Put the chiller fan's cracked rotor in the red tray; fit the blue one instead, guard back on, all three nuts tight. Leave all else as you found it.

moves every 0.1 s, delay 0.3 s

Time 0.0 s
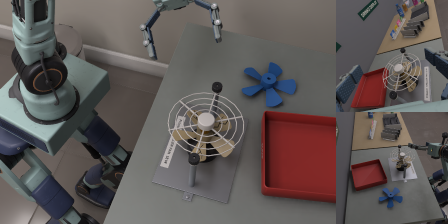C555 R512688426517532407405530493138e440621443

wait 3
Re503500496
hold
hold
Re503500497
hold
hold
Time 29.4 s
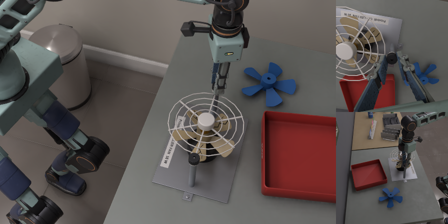C555 R533718428499600500479499598024e446641434

R499493500500476500500e499501493
R499493500500451500500
R499493500500443500500
R499493500500443500500
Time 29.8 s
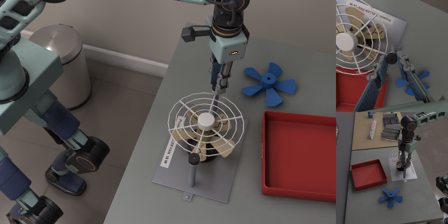C555 R533718428499600500468499595024e446641433

R499493500500442500500
R499493500500442500500
R499493500500442500500
R499493500500441500500
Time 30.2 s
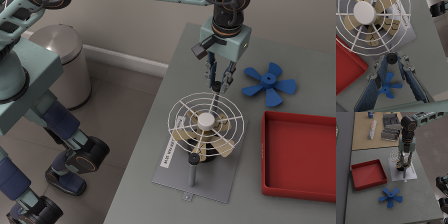C555 R533718428499600500410499543024e445642429

R499493500500441500500
R499500501500442501500
R500504501500441502500
R500502500500444501500
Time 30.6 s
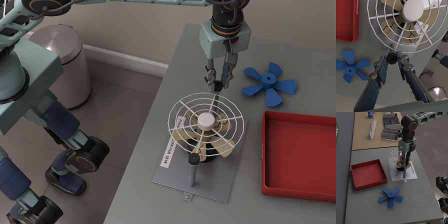C555 R533716428500600500410500457024e445643425

R500500500500465501500
R499501500500489500500
R500501501
hold
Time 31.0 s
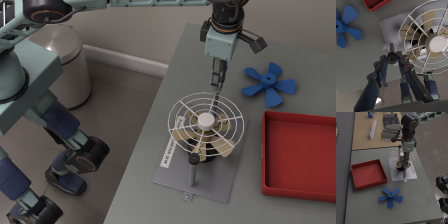C555 R533716428500600500475500403024e445645420

hold
hold
R500493500500501500500
R499488501500506500500
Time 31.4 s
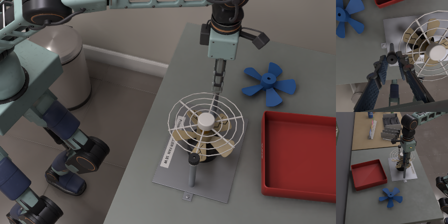C555 R533716428500600500485500401024e445646420

R496490508500523500500
R493497514500541500500
R489505521500551500500
R487512525500554500500
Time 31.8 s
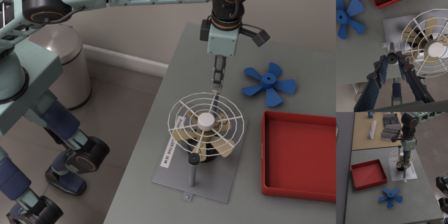C555 R533713428500600500476500403024e445645420

R487517525500556500500
R488521523501556500500
R490525520501556500500
R492527516500556500500
